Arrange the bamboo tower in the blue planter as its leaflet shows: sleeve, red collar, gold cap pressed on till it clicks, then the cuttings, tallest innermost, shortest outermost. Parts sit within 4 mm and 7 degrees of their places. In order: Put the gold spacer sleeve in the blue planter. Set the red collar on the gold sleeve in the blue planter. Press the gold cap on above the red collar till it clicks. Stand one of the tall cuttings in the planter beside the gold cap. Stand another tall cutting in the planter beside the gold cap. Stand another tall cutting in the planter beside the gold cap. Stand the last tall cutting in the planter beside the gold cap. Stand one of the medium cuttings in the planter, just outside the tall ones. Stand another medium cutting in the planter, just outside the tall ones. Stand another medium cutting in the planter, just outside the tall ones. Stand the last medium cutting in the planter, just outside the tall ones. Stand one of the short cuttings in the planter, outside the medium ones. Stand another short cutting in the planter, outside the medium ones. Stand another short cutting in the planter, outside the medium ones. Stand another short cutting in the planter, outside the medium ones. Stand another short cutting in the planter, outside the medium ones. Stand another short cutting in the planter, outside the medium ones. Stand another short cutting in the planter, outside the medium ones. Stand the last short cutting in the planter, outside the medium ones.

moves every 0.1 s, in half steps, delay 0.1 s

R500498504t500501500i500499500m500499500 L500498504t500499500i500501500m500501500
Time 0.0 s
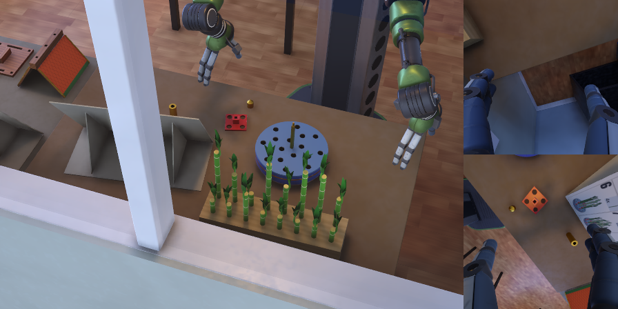C551 R486847618500600500430500428126t500425646i512574647m488574647e506765682 L615847537500600500570500572126t500575645i512426647m488426647e607773609

R499498503496496502500t500509500i500491500m500491500 L493496503498504501500t500491500i500509500m500509500
R497498499494490505500t500512500i500488500m500488500 L480492505497510503500t500488500i500512500m500512500
R494498496485476511500t500511500i500489500m500489500 L455484507494522505500t500489500i500511500m500511500
R490494492479462516500t500510499i500490499m500490499 L429474513491534509500t500489500i500511500m500511500
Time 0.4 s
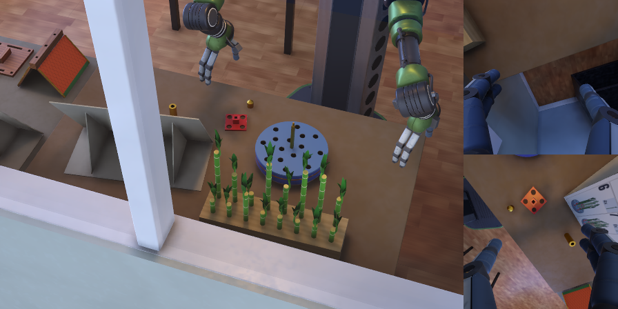C551 R486847617498600498433498426112t500435646i512564647m488564647e506766682 L613847537499600499572501569113t500566646i512436647m488436647e607774610

R486486493472450521500t500511500i500489500m500489500 L404464520487544510500t500489500i500511500m500511500
R485474496470442525500t500511500i500489500m500489500 L387452528485550511500t500489500i500511500m500511500
R486460502470440527500t500512500i500488500m500488500 L380444535483552512500t500489500i500511500m500511500
R485448507471440529500t500511500i500489500m500489500 L378440541479550512500t500489500i500511500m500511500
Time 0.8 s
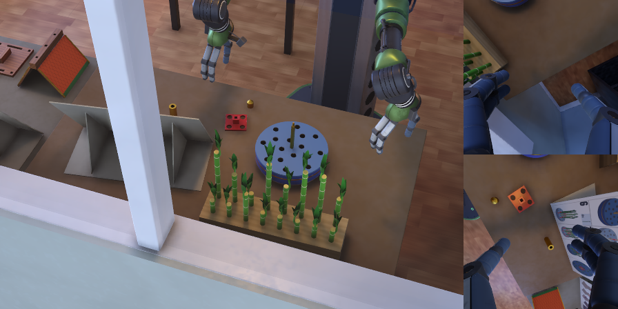C551 R483845615490597480459478412087t500447646i512551647m488551647e511773690 L596841539492599493587510548088t500553646i512448647m488448647e602779619

R483436510472440530500t500511500i500489500m500489500 L380436546477550513500t500489500i500511500m500511500
R480426514474442534500t500511500i500488500m500488500 L383434547474550514500t500489500i500511500m500511500
R477416517473442537500t500512500i500488500m500488500 L385432551472550515500t500489500i500512500m500512500
R476408520473442537500t500508500i500493500m500493500 L388430554470550516500t500488500i500512500m500512500
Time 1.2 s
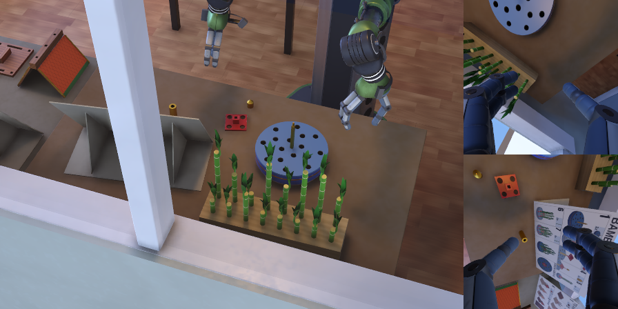C551 R480833616483590460497459409061t500460646i512538647m488538647e517782702 L575830546481597483596522518062t500540646i512461647m488461647e598785631

R478400523471442538500t500510498i500492499m500492499 L392428558468550517500t500495499i500504499m500504499
R478394528469440538500t500504500i500496500m500496500 L398428560466550518500t500483495i500513497m500513497
R479398532468444537500t500510498i500492499m500492499 L410432557468546517500t500495499i500503499m500503499
R484406532471452533500t500521494i500483496m500483496 L424440550472540515500t500485496i500512498m500512498
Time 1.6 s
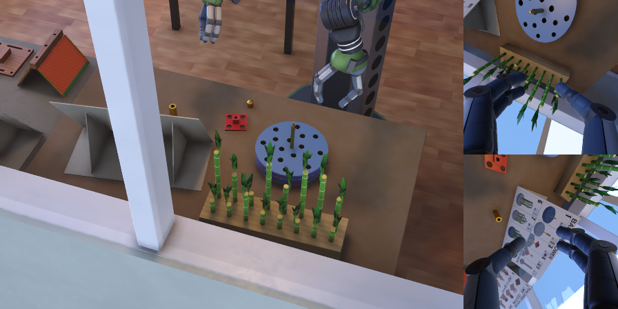C551 R476816619483577439538448424043t500470645i512530646m488530646e521788716 L556818555466590473594531484037t500527644i512472645m488472645e598789644

R488426526477464526500t500507499i500494499m500494499 L445454538478530514500t500502502i500499501m500499501
R493448519482474519500t500493502i500504501m500504501 L462468526485520511500t500505502i500498501m500498501
R496470511 L478482514493510508500
R500486504495494504500 Li500497501m500497501
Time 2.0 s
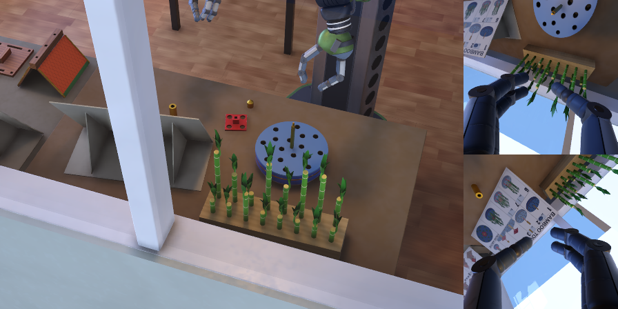C551 R474804623487566426561446441031t500476644i512524646m488524646e524791726 L546810562455583469587534465035t500526645i512474646m488474646e600791651

hold
L501498502
hold
hold
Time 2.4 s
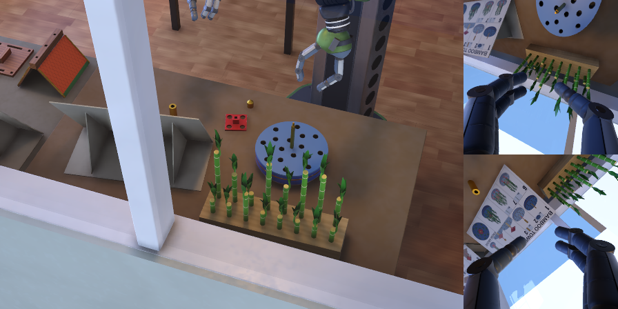C551 R474803623487565425562446443042t500470646i512529647m488529647e524791727 L545809562453583469586535464039t500529645i512472647m488472647e601791652

hold
L502498504
R502498504 L502498504
hold
L502498504
hold
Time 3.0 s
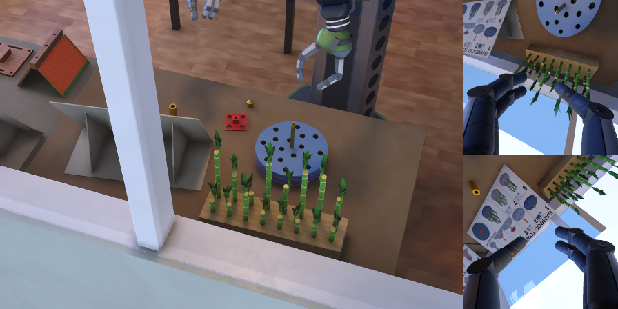C551 R474803623487565425562446443042t500470646i512529647m488529647e524791727 L546809562453583469586535464039t500529645i512472647m488472647e601791652

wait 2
B501500501
B506501507
B516502517
B528504528
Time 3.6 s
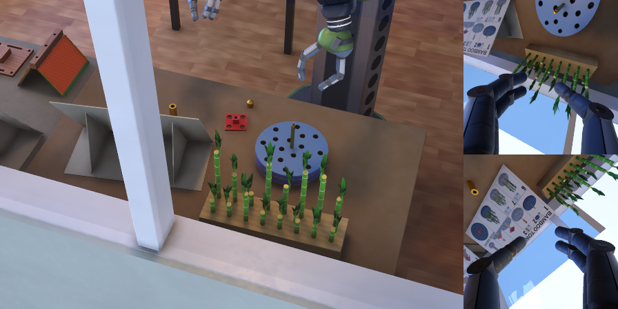C551 R475802621488565425563446444042t500470646i512529647m488529647e524791726 L547809561454583468587535465039t500529645i512472647m488472647e601791651

R496504495 B538505538
R494506491 B546507547
B551508553
B553509555
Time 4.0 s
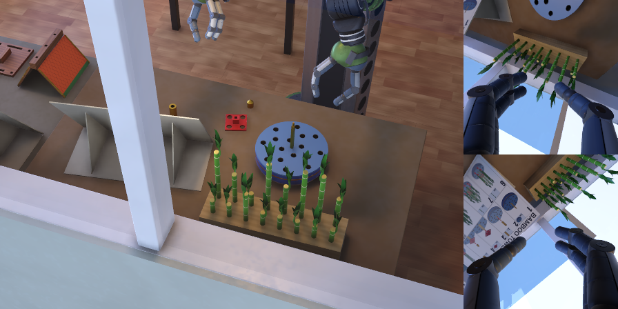C551 R477803596497565424569446451042t500470646i512529647m488529647e515791708 L556809544458583463590535475039t500529645i512472647m488472647e599791641

B553508555
B550508552
B545507547
B537506539
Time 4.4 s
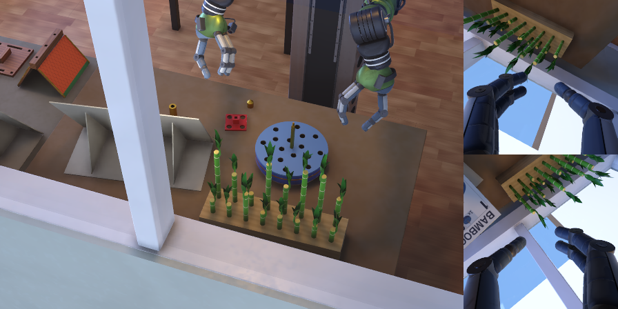C551 R485803562509565425575446462042t500470646i512529647m488529647e506791679 L571810523464583457593535489039t500529645i512472647m488472647e599791627

B528504530
B518502519
hold
hold
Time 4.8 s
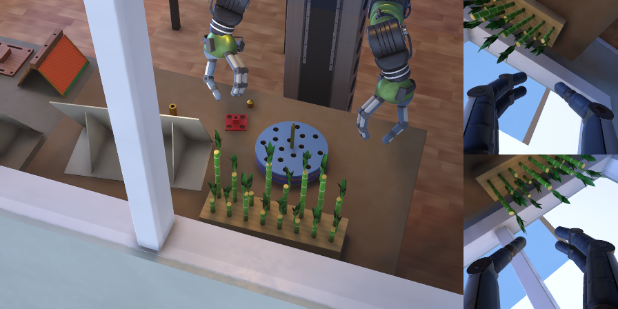C551 R492803546514565426578446468042t500470646i512529647m488529647e502791663 L580810514467583455594535496039t500529645i512472647m488472647e600791618

hold
hold
hold
hold
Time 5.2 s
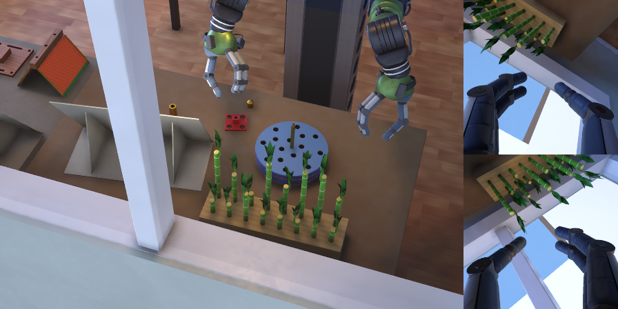C551 R492802548514565425578446468042t500470646i512529647m488529647e502791662 L580809516467583454594535496039t500529645i512472647m488472647e600791618

hold
hold
hold
R493508517504500500500 L500496506
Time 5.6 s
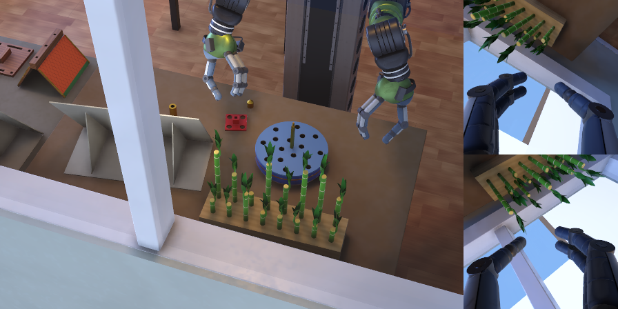C551 R491803546514565426578446468042t500470646i512529647m488529647e502791662 L580809514467583455594535496039t500529645i512472647m488472647e600791618

R484524527510500501500
R466554549520498502500
R453576568529496506500
R442594587533496508500
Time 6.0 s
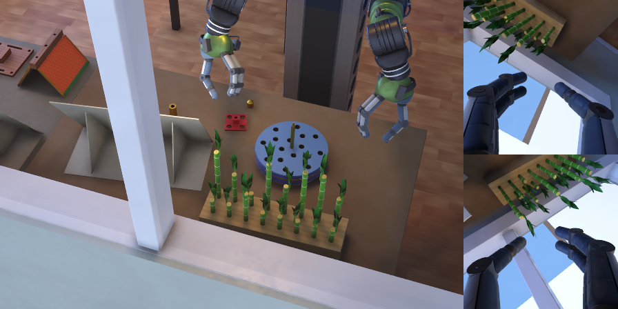C551 R488808552514571431579449465042t500470646i512529647m488529647e502792663 L580809514467583455594535496039t500529645i512472647m488472647e600791618

R439600597535496509500
R439602601535496509500
R437604601537494509500
R437606599537494509500
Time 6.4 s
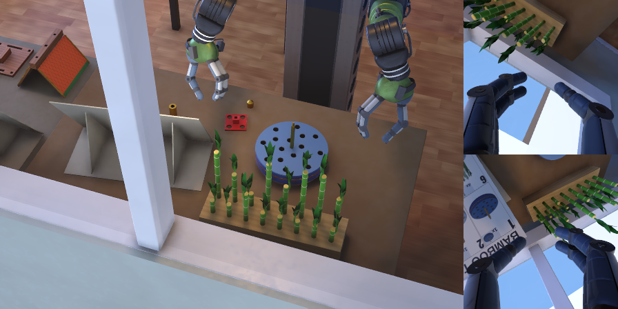C551 R477826568512584447582461458042t500470646i512529647m488529647e502793672 L580809514467583455594535496039t500529645i512472647m488472647e600791618

R437606597537494509500
R437604597535494511500
R437604597535492511500
R437602599535492509500
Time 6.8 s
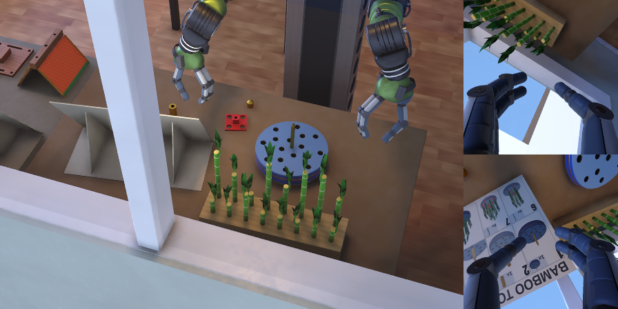C551 R466845585509594466585475454042t500470646i512529647m488529647e503793677 L580809514467583455594535496039t500529645i512472647m488472647e600791618

R437602601533492510500
R437600603533492510500
R441598603531492512500
R447586592527492510500
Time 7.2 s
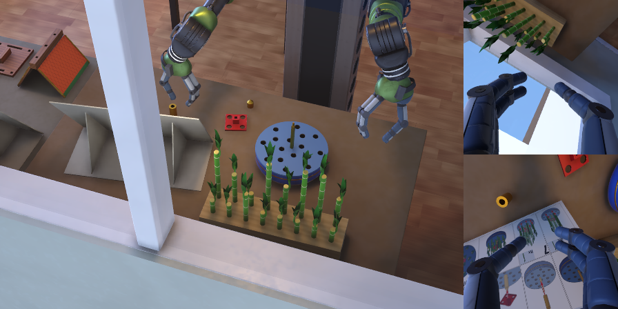C551 R455863603506599486589489455042t500470646i512529647m488529647e504793680 L580809514467583455594535496039t500529645i512472647m488472647e600791618

R456574580521492510500
R468552559515494507500
R479534542508496505500
R490516523504498504500
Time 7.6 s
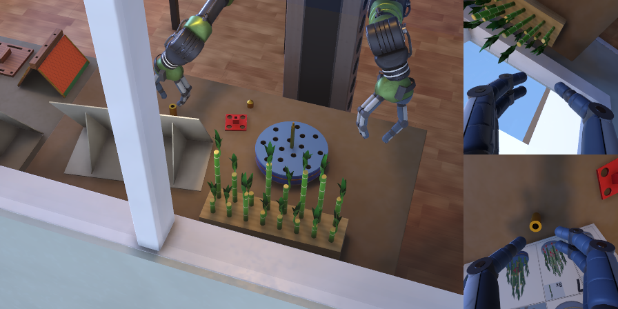C551 R448875616501600498591498459042t500470646i512529647m488529647e504793681 L580809514467583455594535496039t500529645i512472647m488472647e600791618

hold
hold
hold
hold
hold
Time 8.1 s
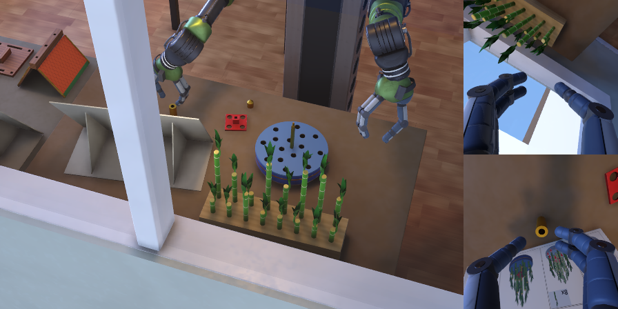C551 R447877618500600500591500459042t500470646i512529647m488529647e504793681 L580809514467583455594535496039t500529645i512472647m488472647e600791617

hold
R500498500
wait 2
R500516502
R500532502t500504500i500497500m500497500
R500548502t500504499
R500554500t500503500i500497500m500497500
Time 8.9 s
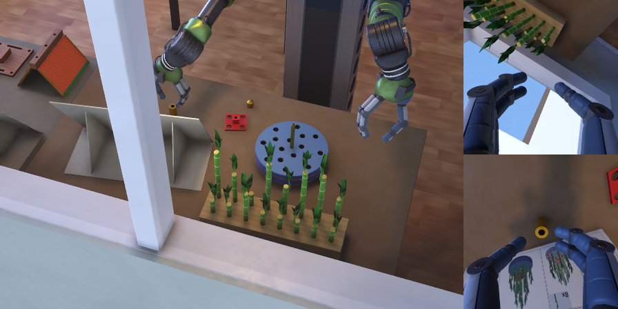C551 R447879617500600500591500459041t500470646i512528647m488528647e504793680 L580809514467583455594535496039t500529645i512472647m488472647e600791617

R500550502t500502500
R500540502t500504499i500497499m500497499
R500524502t500505500i500495500m500495500
R500514502
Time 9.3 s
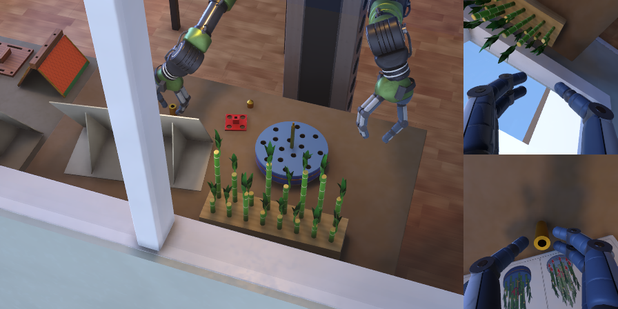C551 R447888617500600500591500459034t500474645i512525646m488525646e502793677 L580809514467583455594535496039t500529645i512472647m488472647e600791617

Rt500500501i500500501m500500501
R500502502t500504499i500497499m500497499
Rt500501500i500499500m500499500
Rt500504499i500497499m500497499
Rt500504501i500496501m500496501
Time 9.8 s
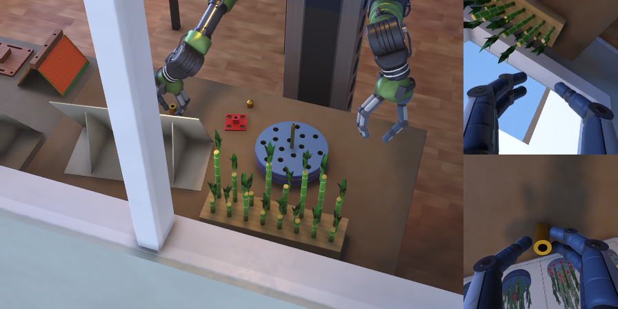C551 R447890617500600500591500459025t500479645i512521646m488521646e501793676 L580809514467583455594535496039t500529645i512472647m488472647e600791618

hold
Rt500504500i500496500m500496500
Rt500505500i500494500m500494500
Rt500506500i500494500m500494500
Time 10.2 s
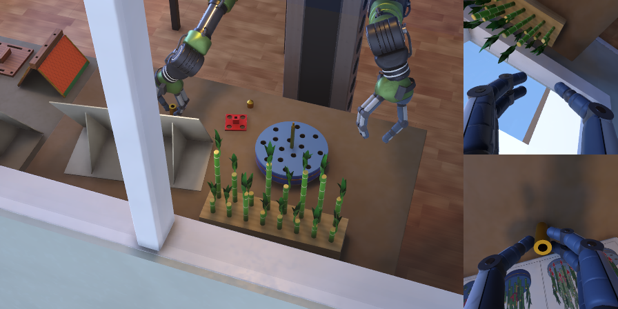C551 R447890617500600500591500459017t500483646i512517647m488517647e501793676 L580809514467583455594535496039t500529645i512472647m488472647e600791618

Rt500501500i500499500m500499500
Rt500504498i500497498m500498498
Rm500497498
Rt500507497i500495498m500495498
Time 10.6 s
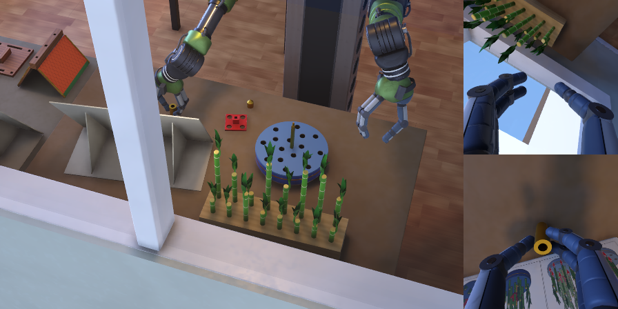C551 R447890617500600500591500459014t500484646i512516647m488516647e501793676 L580809514467583455594535496039t500529645i512472647m488472647e600791618

Rt500506498
hold
hold
R502490500
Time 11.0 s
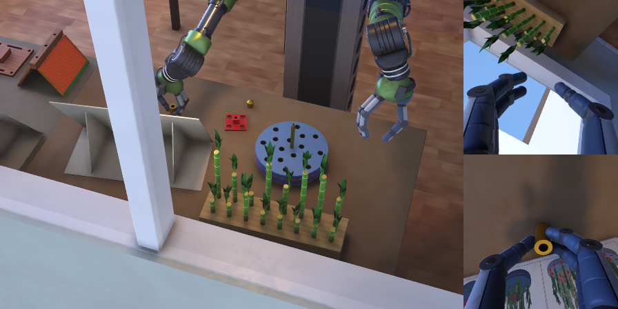C551 R447890617500600500591500459013t500485645i512516647m488516647e501793676 L580809514467583455594535496039t500529645i512472647m488472647e600791618

R504480500
R514462493500496500500
R525448484500490500500
R544442467500482500500
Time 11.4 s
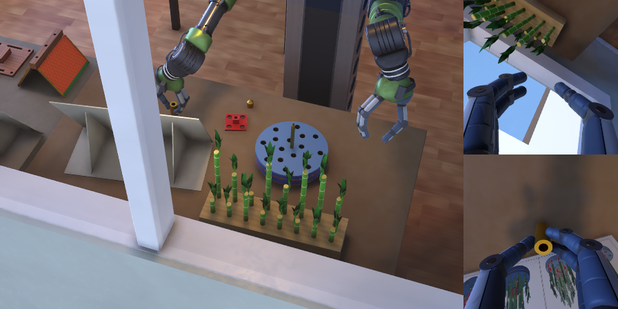C551 R448886617500600500592500460013t500485645i512516647m488516647e502793677 L580809514467583455594535496039t500529645i512472647m488472647e600791618

R563448453500474500500
R576460446500468498500
R582468442500466498500
R586470441500466498500
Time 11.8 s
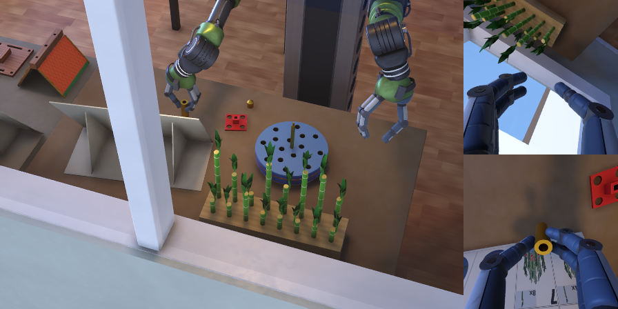C551 R458877609500600500597500475013t500485645i512516647m488516647e504793681 L580809514467583455594535496039t500529645i512472647m488472647e600791618

R590466441500466498500
R592458443500466498500
R596450445500466498500
R598442449500466498500
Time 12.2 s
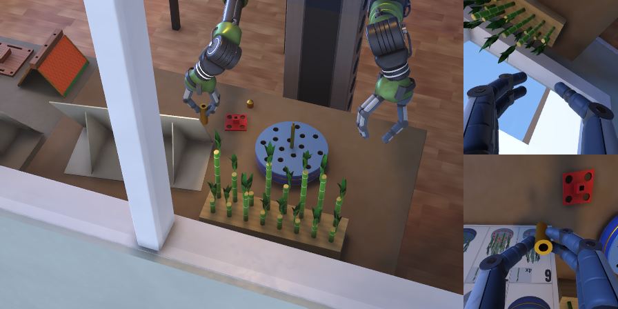C551 R474871598500600500600500495013t500485645i512516647m488516647e503793680 L580809514467583455594535496039t500529645i512472647m488472647e600791617

R603440450500466496500
R607442450500464496500
R609446450500464498500
R613448449500464498500
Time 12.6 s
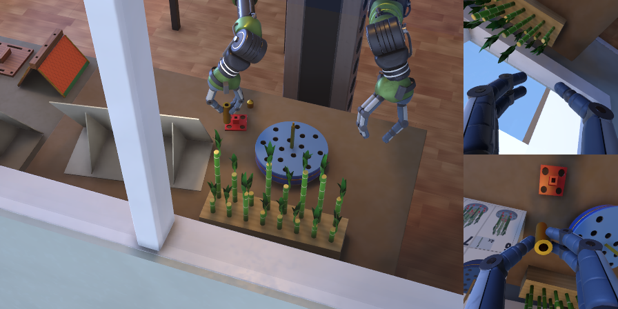C551 R491862589501600501599499515013t500485645i512516647m488516647e503793678 L580809514467583455594535496039t500529645i512472647m488472647e600791618

R613450451500464498500
R615450455500464498500
R615448457500466498500
R615448461500468498500
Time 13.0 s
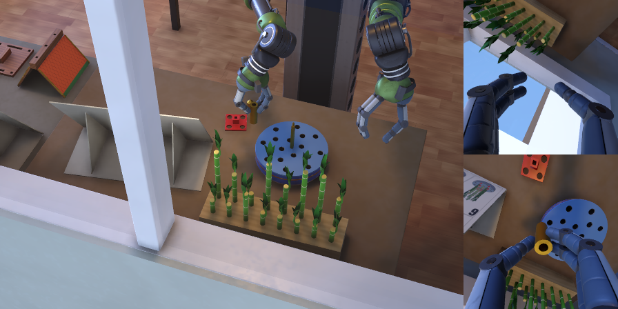C551 R511853581501600501593499536013t500485645i512516647m488516647e505793671 L580809514467583455594535496039t500529645i512472647m488472647e600791618

R612452468500468498500
R600462474500472498500
R585472480500476498500
R561482487500484498500
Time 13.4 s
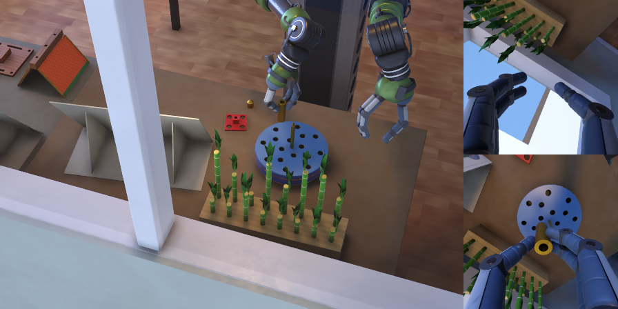C551 R530845575501600501585499553013t500485645i512516647m488516647e510791664 L580809514467583455594535496039t500529645i512472647m488472647e600791618

R540490493500488500500
R520494499
hold
hold
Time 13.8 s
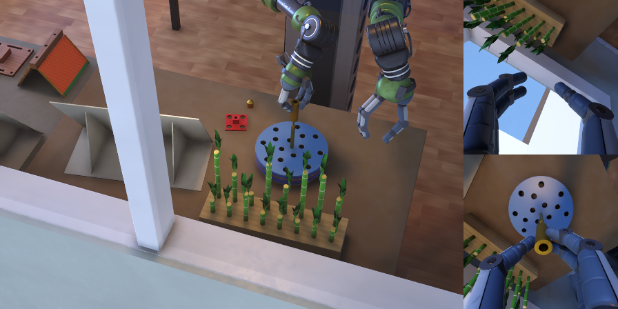C551 R537844573501600501581499558013t500485645i512516647m488516647e513791661 L580809514467583455594535496039t500529645i512472647m488472647e600791618

hold
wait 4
R498508504
R496516504
R496522504
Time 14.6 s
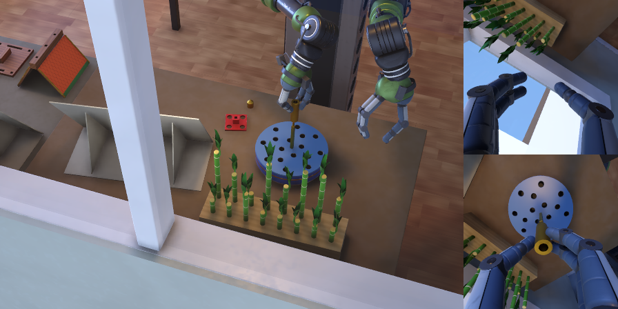C551 R537845573501600501581499558013t500485645i512516647m488516647e513791661 L580809514467583455594535496039t500529645i512472647m488472647e600791618

R498522502
R500522502
R500524502500500498500
R500524502
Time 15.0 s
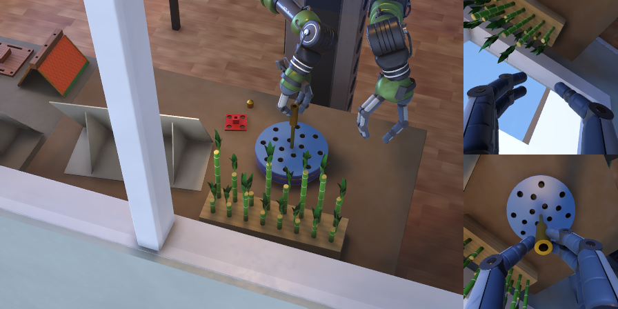C551 R536849573501600501581499558013t500485645i512516647m488516647e513791661 L580809514467583455594535496039t500529645i512472647m488472647e600791618

R498522504
R498514504
R498506502500500500500
hold
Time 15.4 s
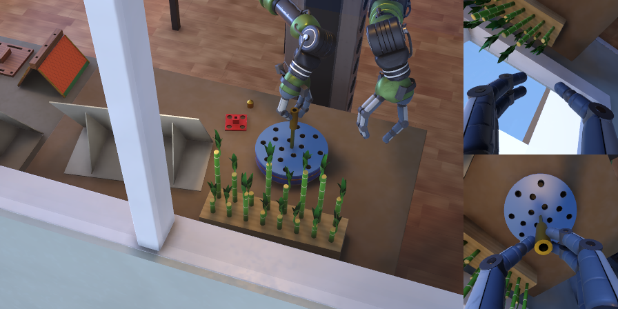C551 R536852573502600501581498558013t500485645i512516647m488516647e512791661 L580809514467583455594535496039t500529645i512472647m488472647e600791618

hold
hold
R500522504
R500546504
R500576504
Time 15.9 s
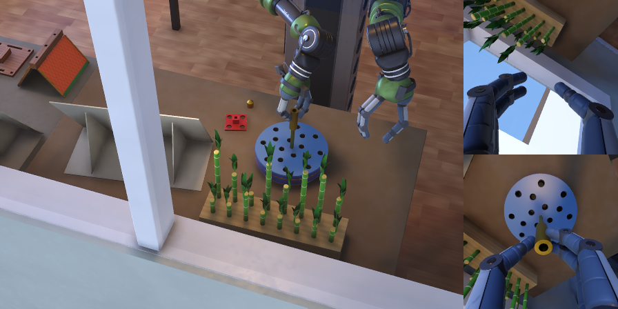C551 R536853573502600502581498558013t500485645i512516647m488516647e513791661 L580809514467583455594535496039t500529645i512472647m488472647e600791618

R500588502
R498586502
R498572502
R498550502
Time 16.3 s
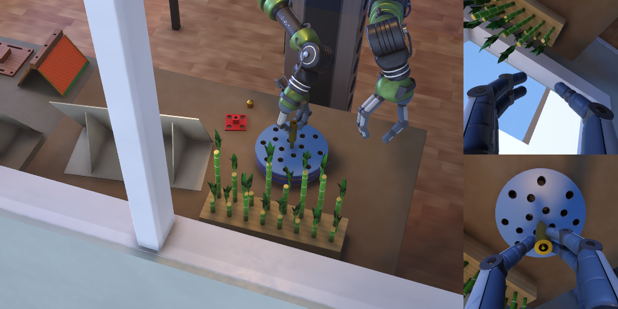C551 R537867573501600502581498558013t500485645i512516647m488516647e514790658 L580809514467583455594535496039t500529645i512472647m488472647e600791618

R500532502t500504499m500497499
R500514502t500501500i500498500m500499500
Rt500499500i500501500m500501500
Rt500498500i500502500m500502500
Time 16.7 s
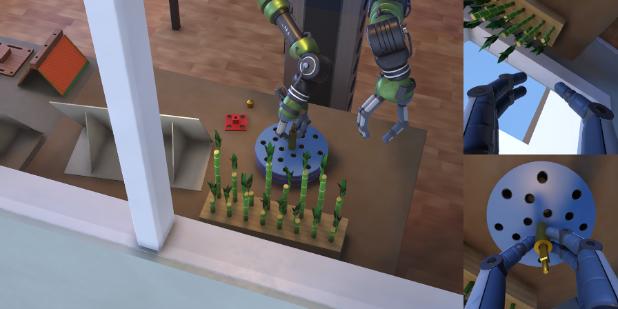C551 R536875573501600502581498558014t500485646i512516647m488516647e515789656 L580809514467583455594535496039t500529645i512472647m488472647e600791618

Rt500497500i500504500m500504500
Rt500496500i500505500m500505500
Rt500491500i500508500m500508500
Ri500505500m500505500
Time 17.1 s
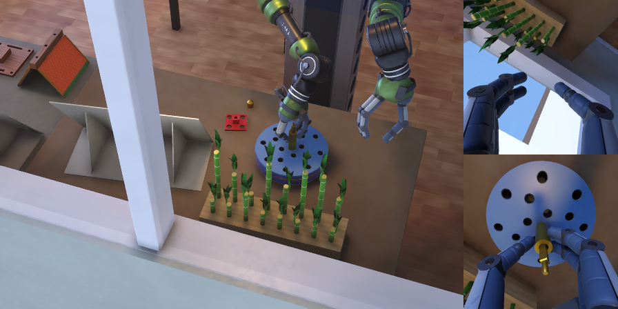C551 R536875573501600502581498558020t500482646i512519647m488519647e515789656 L580809514467583455594535496039t500529645i512472647m488472647e600791618

hold
hold
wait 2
R500486502t500496500i500505500m500505500
R500472502
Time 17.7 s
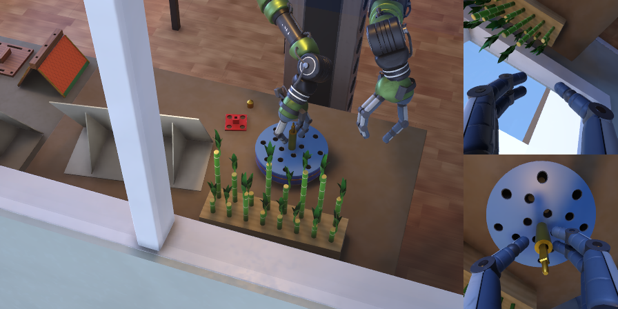C551 R536875573501600502581498558033t500474646i512524647m488524647e515789656 L580809514467583455594535496039t500529645i512472647m488472647e600791618

R498458506
R493458513502504500500
R482472529504510500500
R468492549508520499500i500499500m500499500
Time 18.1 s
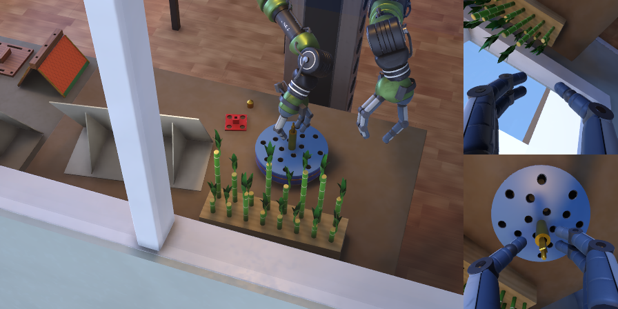C551 R536869574502600502581498558041t500470646i512529647m488529647e514790658 L580809514467583455594535496039t500529645i512472647m488472647e600791618

R446520576508530499500t500501500
R425540596510540499500
R405552603506548500500
R391550600502552500500
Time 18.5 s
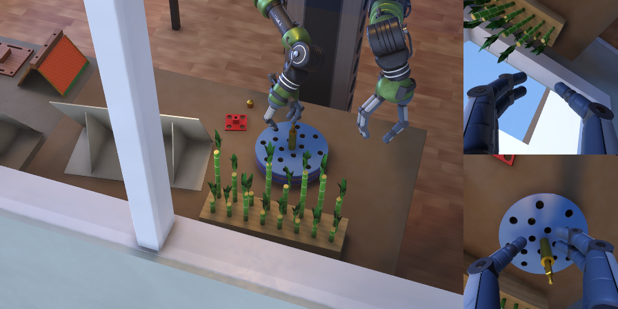C551 R528871585503600506589495545040t500471646i512528647m488528647e509792666 L580809514467583455594535496039t500529645i512472647m488472647e600791618

R383550599496552502500
R385548597494550504500
R401544592492544507500
R418536580493538509500
